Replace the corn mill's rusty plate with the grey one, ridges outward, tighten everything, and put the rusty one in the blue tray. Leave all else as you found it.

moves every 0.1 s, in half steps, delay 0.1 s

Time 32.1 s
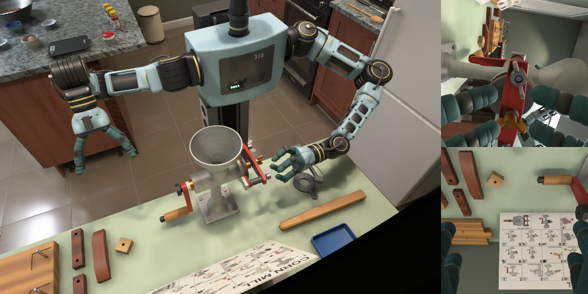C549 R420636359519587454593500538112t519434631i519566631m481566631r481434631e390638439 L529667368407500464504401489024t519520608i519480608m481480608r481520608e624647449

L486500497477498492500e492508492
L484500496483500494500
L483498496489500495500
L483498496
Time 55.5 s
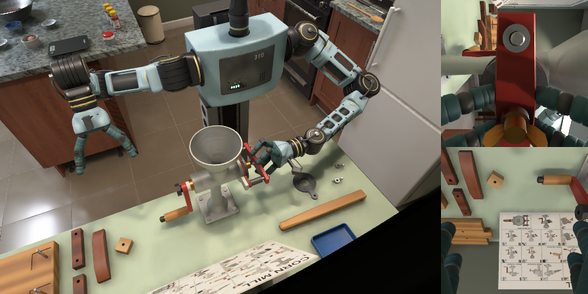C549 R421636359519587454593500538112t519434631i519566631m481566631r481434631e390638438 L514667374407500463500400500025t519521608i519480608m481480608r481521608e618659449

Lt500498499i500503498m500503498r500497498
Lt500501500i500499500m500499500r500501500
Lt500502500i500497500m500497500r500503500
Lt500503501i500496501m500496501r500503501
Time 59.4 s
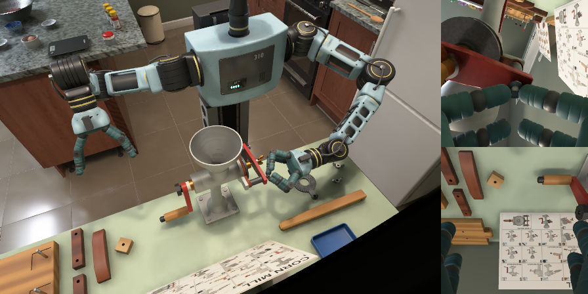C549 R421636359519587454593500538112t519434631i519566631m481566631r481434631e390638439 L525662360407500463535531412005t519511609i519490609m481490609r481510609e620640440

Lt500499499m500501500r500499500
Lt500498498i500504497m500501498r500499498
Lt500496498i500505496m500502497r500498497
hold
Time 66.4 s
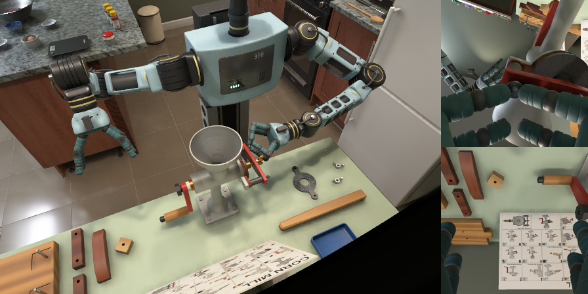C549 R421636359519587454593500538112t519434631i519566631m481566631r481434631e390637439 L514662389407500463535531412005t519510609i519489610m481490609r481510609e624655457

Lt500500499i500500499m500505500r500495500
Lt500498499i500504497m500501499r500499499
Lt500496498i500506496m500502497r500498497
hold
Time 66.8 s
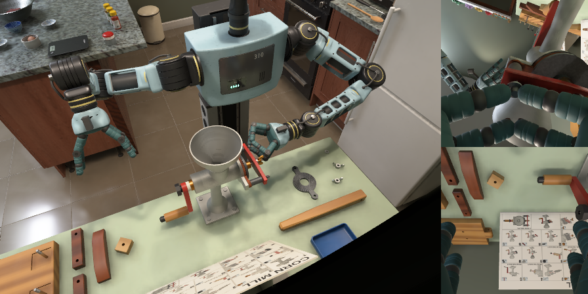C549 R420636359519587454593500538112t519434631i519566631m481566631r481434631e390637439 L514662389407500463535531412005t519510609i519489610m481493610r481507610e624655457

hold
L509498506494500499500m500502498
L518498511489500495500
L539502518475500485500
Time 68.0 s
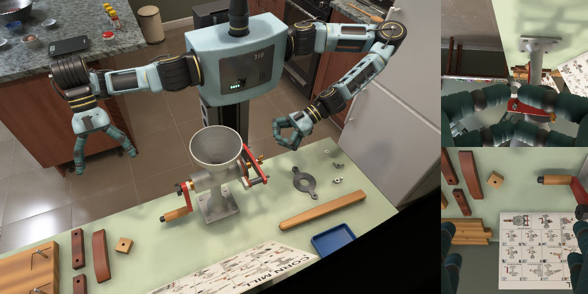C549 R421636359519587454593500538112t519434631i519566631m481566631r481434631e390637439 L538673401420552470539506408004t519510609i519489610m481494608r481506608e634624468

L596574537572458403500e461402432
L594576534564452401500e451420407
L589578533556450403500e440434388
L575586529545456412500
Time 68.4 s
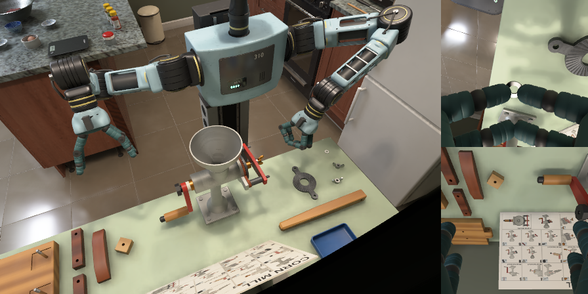C549 R421636359519587454593500538112t519434631i519566631m481566631r481434631e390637439 L553685408461591486562514423004t519510609i519489610m481493608r481506608e631609462

L556596523532466432500
L537604516520478455500e457532409
L520604511e479560437
L508590508503496488500e492572459
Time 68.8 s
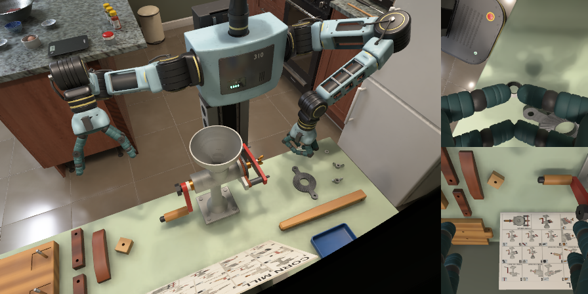C549 R420636358519587454593500538112t519434631i519566631m481566631r481434631e390637439 L562700411496600499577502437004t519510609i519489610m481493608r481506608e622605445

L505566505e498560477
L501540504t500498499i500503499m500501500e502546490
Lt500499500i500500499m500499500r500500499e501522496
Lt500502500i500498500m500498500r500502500
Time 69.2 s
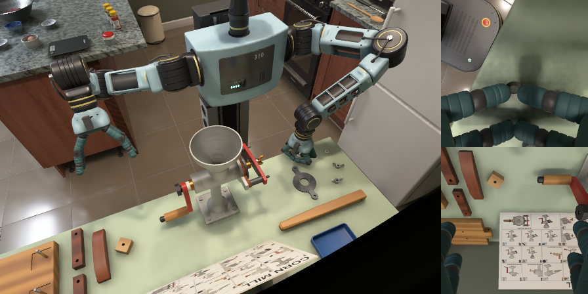C549 R421636359519587454593500538112t519434631i519566631m481566631r481434631e390637439 L563711411500600500578500437005t519510609i519489610m481493608r481506608e621615440

Lt500505500i500495500m500496500r500505500
Lt500507500i500493501m500493500r500508501
Lt500507501i500492501m500493501r500507501
Lt500506501i500493501r500505501
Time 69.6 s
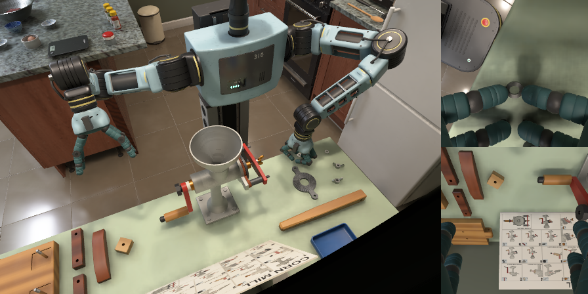C549 R420636359519587454593500538112t519434631i519566631m481566631r481434631e390637439 L563711411500600500578500437012t519514608i519486608m481488608r481512608e621616440

Lt500505501
Li500496501m500498501
Lm500498501
Lt500501500i500501500m500500499r500499500
Lt500497499i500504498m500503498r500497498
hold
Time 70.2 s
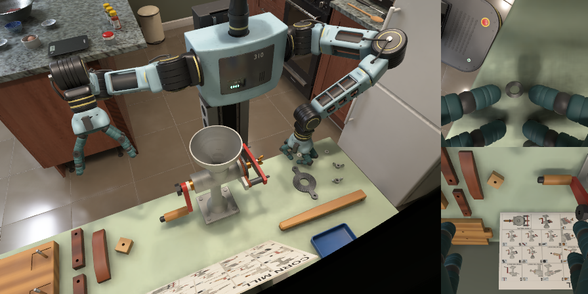C549 R420636359519587454593500538112t519434631i519566631m481566631r481434631e390637439 L563711411500600500578500437021t519519608i519482608m481485608r481515608e621616440

hold
Li500502500
L501490502t500500502i500499502m500496502r500503502
L501474502m500496502
L500450502r500503502
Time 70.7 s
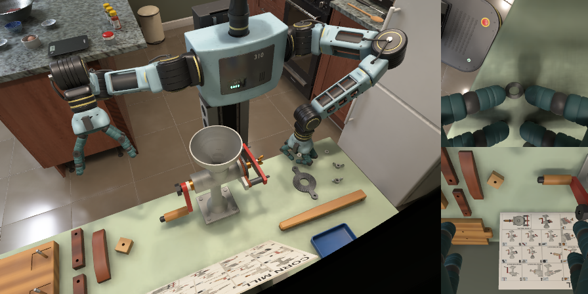C549 R421636359519587454593500538112t519434631i519566631m481566631r481434631e390637439 L563711411500600500578500437015t519516607i519485607m481488607r481513607e621616440

L498424501499504504500
L495412497496518509500t500510501i500490502m500489502r500511502
L488414489489540518500t500511502i500489503m500489503r500512503
L482426481483562527500
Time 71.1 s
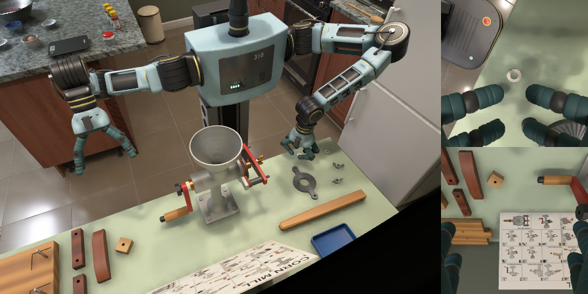C549 R420636359519587454593500538112t519434631i519566631m481566631r481434631e390637439 L562701411499600499577500436020t519518610i519482609m481482609r481517609e623612444

L476438473475582535500r500505501
L471448468465594539500
L469454467455600540500m500499500
L467456467447600538500e528530559
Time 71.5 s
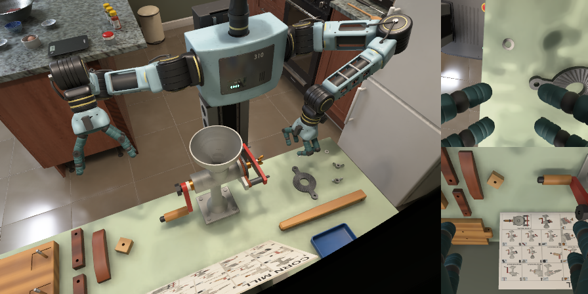C549 R420636359519587454593500538112t519434631i519566631m481566631r481434631e390637439 L558691407481598492547502412037t519527611i519473611m481474611r481527611e628612453

L468456465439598536500
L468456465432594532500
L466456464426590531500
L468456465420586529500
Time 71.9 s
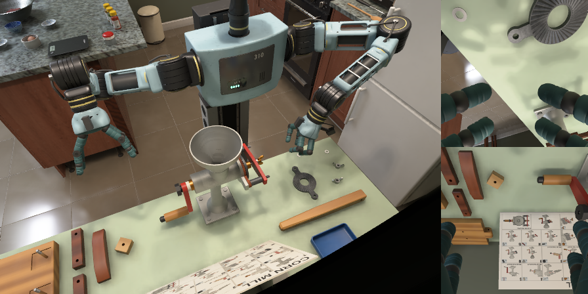C549 R421636359519587454593500538112t519434631i519566631m481566631r481434631e390637439 L553685402458589483503483402038t519527611i519473612m481473611r481527611e632617461

L468458465415580528500
L468458465409574526500
L466458464403568525500
L457460460403556531500
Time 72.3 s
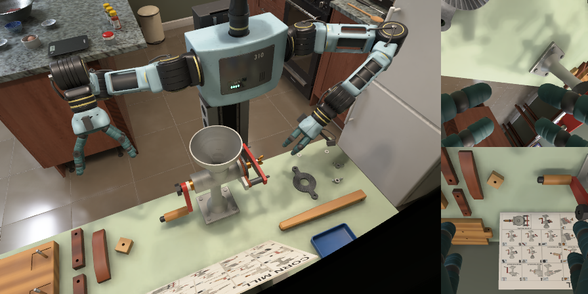C549 R421636359519587454593500538112t519434631i519566631m481566631r481434631e390637439 L547678396435572475466443425038t519527611i519473612m481473611r481527611e634624466

L442464452407542542500
L424470441420524556500
L410476432437510571500
L404484432456500569500
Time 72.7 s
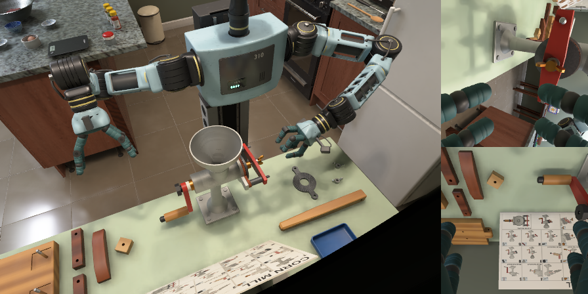C549 R421636359519587454593500538112t519434631i519566631m481566631r481434631e390637439 L538670388414539468466408479038t519527611i519473612m481473611r481527611e633637465

L404488438473496557500
L411492453484494537500
L421496463493496521500
L434498475
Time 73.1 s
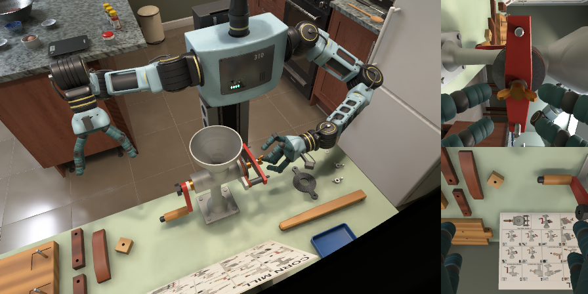C549 R421636359519587454593500538112t519434631i519566631m481566631r481434631e390637439 L523667378407505464495400499038t519527611i519473612m481473611r481527611e622659457

L451500483
L469500492t500497498i500503498m500503498r500497498
hold
L494498500t500497498m500503498r500497498
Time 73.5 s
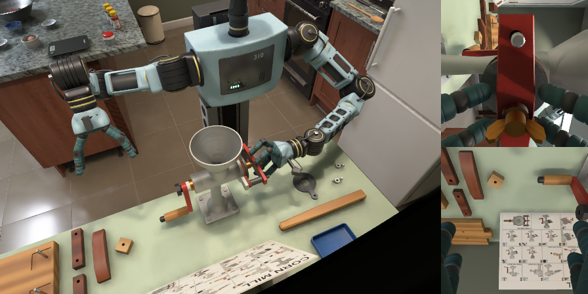C549 R420636359519587454593500538112t519434631i519566631m481566631r481434631e390637439 L514667374407500464500400500037t519526611i519473611m481473611r481527611e617663451

Lt500497499i500503499m500503499r500497499
Lt500495499i500503499m500504499r500496499
Lt500495500i500506500m500505500r500495500
Lt500501500m500503500r500497500
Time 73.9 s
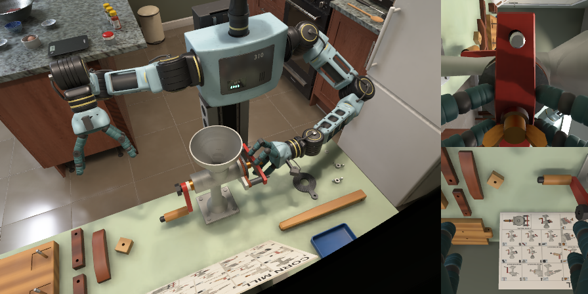C549 R421636359519587454593500538112t519434631i519566631m481566631r481434631e390637439 L513667374407500463500400500029t519522609i519477610m481477609r481523609e616663450

Lt500497498i500505497m500505497r500495497
Lt500493495i500510493m500510493r500490493
Lt500490494i500513490m500513491r500486490
Lr500487491
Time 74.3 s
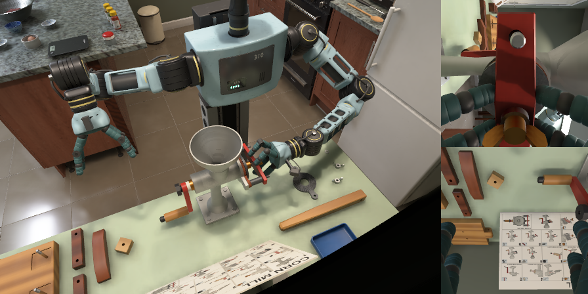C549 R420636359519587454593500538112t519434631i519566631m481566631r481434631e390637439 L513667374407500463500400500026t519521608i519479609m481479609r481521609e616663450

Li500512492m500512493r500488492
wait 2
L511500507
L522500512
L543500519e523492531
L561500528500500498500e534484544
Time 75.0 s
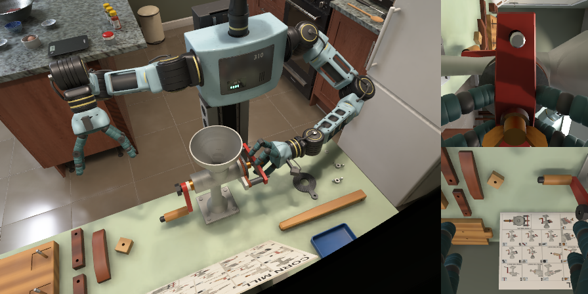C549 R420636359519587454593500538112t519434631i519566631m481566631r481434631e390637439 L514667374407500463500400500025t519521608i519479609m481480608r481521608e617663451

L584502536503500488500e552458555
L600504544508500475500e565428562
L616506556517502457500e577380563
L626510565524502438500e572350564
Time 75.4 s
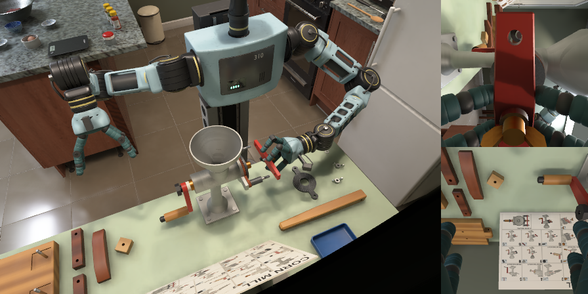C549 R421636358519587454592500538112t519434631i519566631m481566631r481434631e390637439 L525668378407506463495400498025t519521608i519479609m481479609r481521608e624658459

L633518569530502421500e560342565
L635528569535500410500e539362559
L634544567540500401500
L630556566542498393500
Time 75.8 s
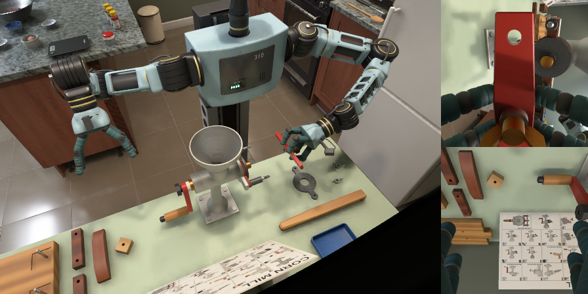C549 R421636359519587454593500538112t519434631i519566631m481566631r481434631e390637439 L542671387413537467466407487025t519520608i519479609m481479609r481521608e634636469

L626566563543498389500
L623570560543498387500
L616574556542498393500
L605578551537498402500
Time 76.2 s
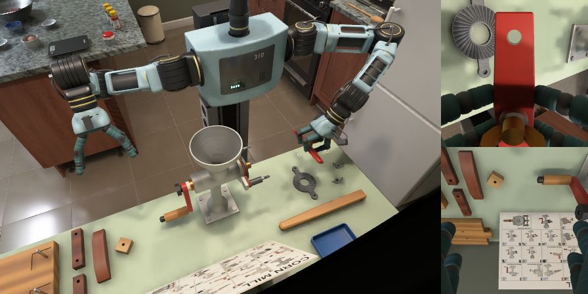C549 R421636359519587454593500538112t519434631i519566631m481566631r481434631e390637439 L564683399452586482420449469025t519520608i519479609m481479609r481521608e635626471

L578588541528498424500e487490439
L553598528518500447500
L529598518510500469500
L514590510
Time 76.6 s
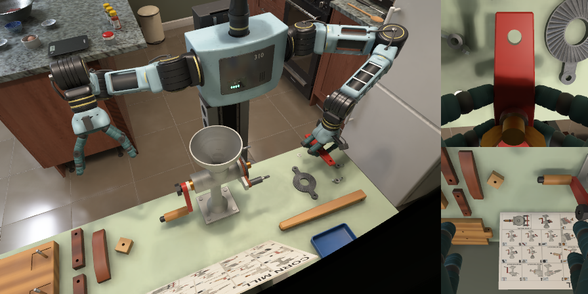C549 R421636359519587454593500538112t519434631i519566631m481566631r481434631e390637439 L579697406493600498407493463025t519520608i519479609m481479609r481521608e633624462

L505568505
L501544504t500495497i500510494m500510494r500491495
L501522504t500498499i500504498m500503498r500497498
Lt500501500i500499500m500499500r500501500
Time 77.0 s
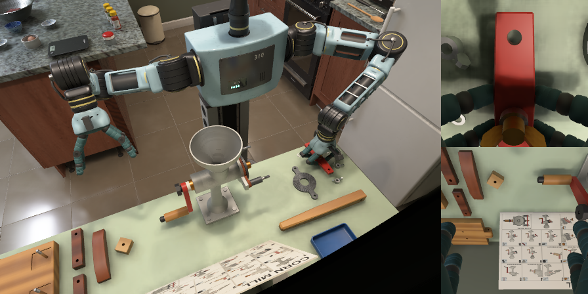C549 R421636359519587454593500538112t519434631i519566631m481566631r481434631e390637439 L581709407499600501407500463026t519521608i519479609m481479609r481521608e632628458

L500502502t500502500i500497500m500497500r500503500
Lt500503501i500496501m500496501r500503501
hold
hold
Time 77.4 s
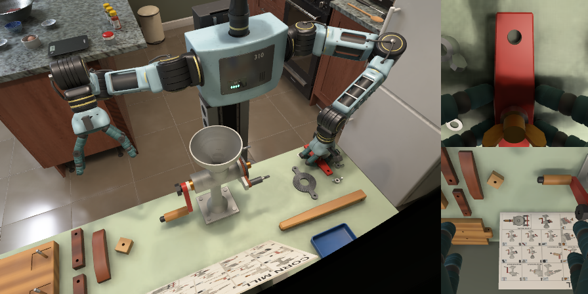C549 R421636359519587454593500538112t519434631i519566631m481566631r481434631e390637439 L581711407500600500407500463031t519523608i519476610m481476609r481524609e632628458

Lt500501501r500501501
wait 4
L501482502
L500462502i500499501
L496432499497500503500r500501500
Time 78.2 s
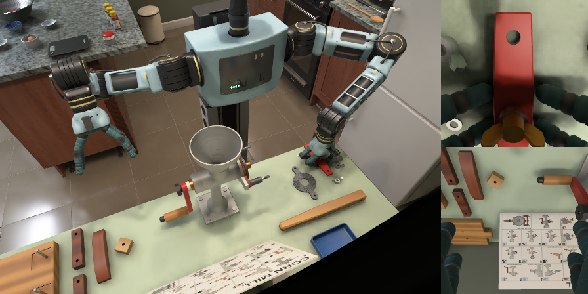C549 R421636359519587454593500538112t519434631i519566631m481566631r481434631e390637439 L580710407500600500407500463035t519525610i519474610m481474610r481525610e632628458

L489410493495500511500t500497499i500503499m500503499r500498499
L473398477488500530500t500498499
L453396459480500553500e511480544
Re500502498 L428402441472502576500t500498500i500501499m500502499r500498499
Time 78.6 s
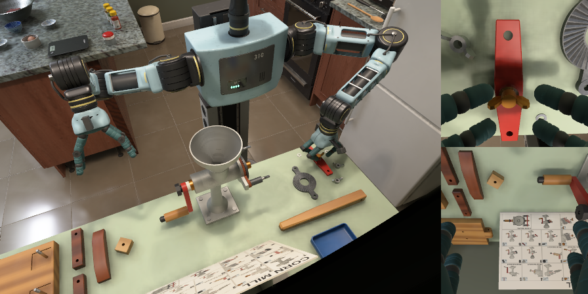C549 R421636359519587454593500538112t519434631i519566631m481566631r481434631e390637439 L579698406495600498407494463031t519523609i519476610m481476609r481524609e633625461

L412406426464502594500t500499500i500501499m500501500r500499500
L402410415459500605500
L399412410456498608500
L396418407456496608500
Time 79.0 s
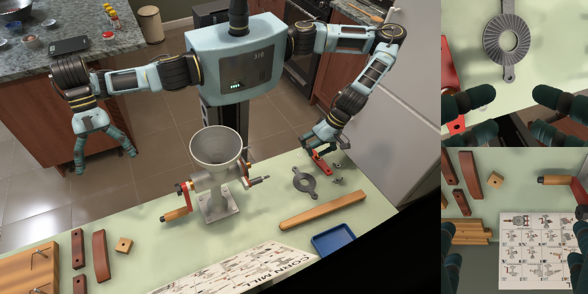C549 R421636359519587454593500538112t519434631i519566631m481566631r481434631e390637439 L567685397460590486416457468029t519522609i519477609m481478609r481523609e634626467

L392430406456496607500
L385446407457496603500
L379464407461494597500
L381478416467494582500
